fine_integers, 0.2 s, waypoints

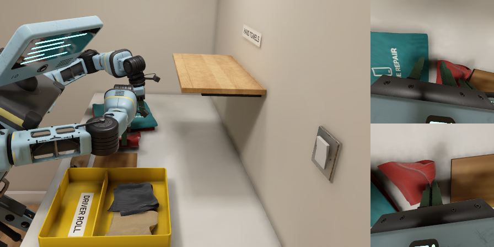R 445 165 36, -1 4 -100, 10 -99 -5, 3. L 518 311 111, 17 1 -99, 0 -100 -1, 40. Base. Camera 529 -1074 661, 12 91 -40, 99 -11 5
44498,16454,3598,-30923,-1581,98,341,51768,31061,11124,-31204,10,-2632,4026,0,0,0

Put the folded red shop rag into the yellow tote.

44500,16469,4798,-31043,-1586,141,0,51781,31081,11141,-31206,11,-2637,4026,5,-9,-2
